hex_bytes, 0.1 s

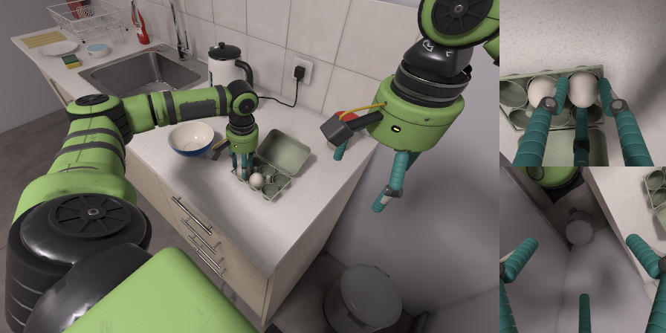R 185 284 235, 0 100 0, -74 0 68, 102. L -19 527 476, 0 100 0, -93 0 38, 39. Camera 580, 0 74 67, 100 0 0

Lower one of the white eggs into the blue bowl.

8008008008008008000017F68106FF800800800A87
